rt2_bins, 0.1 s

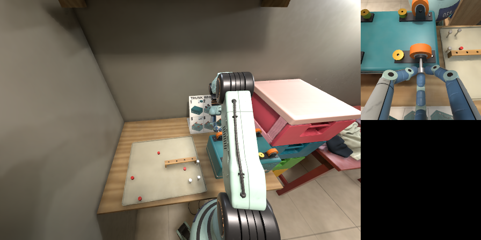R 302 -332 191, -54 31 -78, 78 54 -32, 9, tips 0 -16 146, 15 9 147, -4 2 140. Base. Camera 38 160 757, 58 -44 -69, -60 -80 0

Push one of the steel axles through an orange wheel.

0 127 129 129 128 128 128 254 128 128 128 128 128 128 128 128 128 128 128 128
